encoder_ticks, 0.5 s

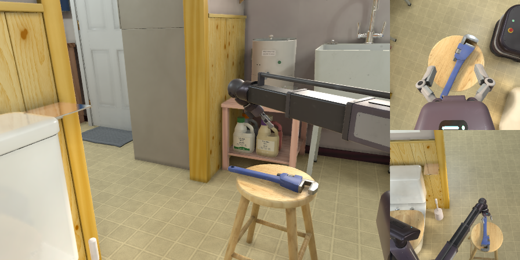R joints -53 176 163 -37 -113 -63, 581 533 749, 22 -64 -74, -95 -33 0, 70. Torso joints 393. Camera -566 349 1120, 86 38 -32, 40 -92 -3
1440,176,163,1626,767,1327,70,393

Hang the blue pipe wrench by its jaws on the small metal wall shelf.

1439,176,164,1615,761,1324,70,337
